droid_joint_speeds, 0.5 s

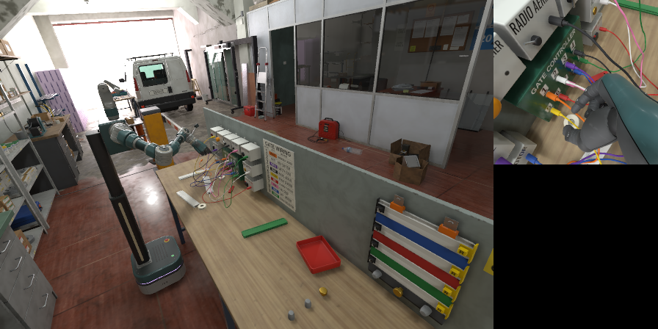R joints 56 55 -65 115 31 -89 151, 585 -219 1111, 58 33 -74, 19 -94 -28, 11, tips 15 28 124, 15 65 125, 6 44 74, -10 40 66, -21 39 59. Torso joints 866. Base. Camera 80 -1814 1763, 40 80 -44, 86 -49 -11

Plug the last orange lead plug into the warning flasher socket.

[0.10, -0.29, -0.10, 0.40, 0.06, -0.28, -0.01, 0.91, 0.000, -0.012, 0.005, -0.001, 0.013, 0.005, 0.000, -0.001, 0.006, 0.000, -0.001, 0.004, 0.002, -0.001, 0.002, -0.001, 0.000, 0.000, 0.000]
